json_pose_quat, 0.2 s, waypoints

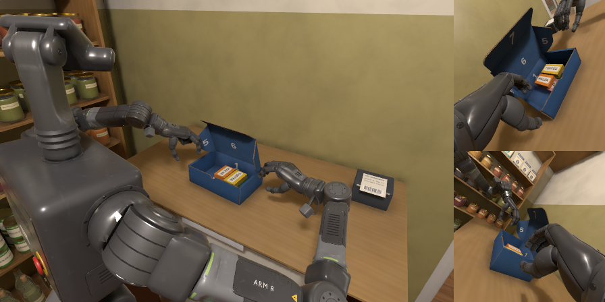R 490 -155 978, 2 75 -66, 8 65 75, 30, tips 15 24 124, 21 69 125, 4 69 125, -12 71 121, -28 73 109. L 427 147 992, 20 -11 -97, -83 50 -23, 64, tips 15 -8 125, 23 -87 125, 6 -86 125, -10 -40 66, -22 -39 60. Base. Camera -101 -500 1469, 66 57 -49, 66 -75 1
{"right": {"position": [0.490, -0.155, 0.978], "rotation": [0.006, -0.039, -0.909, -0.414], "gripper": 0.030, "thumb": [0.015, 0.024, 0.124], "index": [0.021, 0.069, 0.125], "middle": [0.004, 0.069, 0.125], "ring": [-0.012, 0.071, 0.121], "little": [-0.028, 0.073, 0.109]}, "left": {"position": [0.427, 0.147, 0.992], "rotation": [0.061, -0.489, 0.865, -0.098], "gripper": 0.064, "thumb": [0.015, -0.008, 0.125], "index": [0.023, -0.087, 0.125], "middle": [0.006, -0.086, 0.125], "ring": [-0.010, -0.040, 0.066], "little": [-0.022, -0.039, 0.060]}, "base": [0.000, 0.000, 0.000]}

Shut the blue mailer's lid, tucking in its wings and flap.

{"right": {"position": [0.503, -0.153, 0.999], "rotation": [-0.010, -0.131, -0.930, -0.344], "little": [-0.027, 0.073, 0.109]}, "left": {"position": [0.434, 0.188, 1.009], "rotation": [0.053, -0.457, 0.882, -0.098], "thumb": [0.015, -0.007, 0.125], "index": [0.023, -0.087, 0.126], "little": [-0.021, -0.039, 0.060]}}
